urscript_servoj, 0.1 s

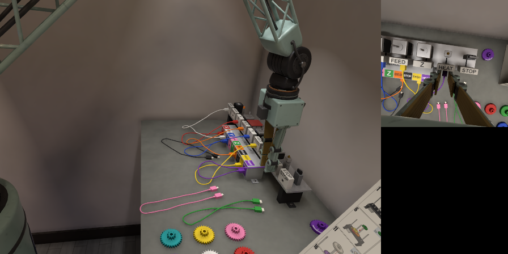R joints 32 42 99 -1 36 14, 718 -439 109, 4 -4 -100, -72 -70 0, 25. Torso joints 166. Base. Camera -18 -588 573, 75 48 -45, 56 -82 8
servoj([0.5636, 0.7357, 1.7302, -0.0201, 0.6239, 0.2502])
rq_move(219)
set_torso([0.166])
set_base([0.000, 0.000, 0.0000])

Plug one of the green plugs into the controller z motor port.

servoj([0.5628, 0.7371, 1.7280, -0.0215, 0.6286, 0.2520])
rq_move(212)
set_base([0.000, 0.000, 0.0001])
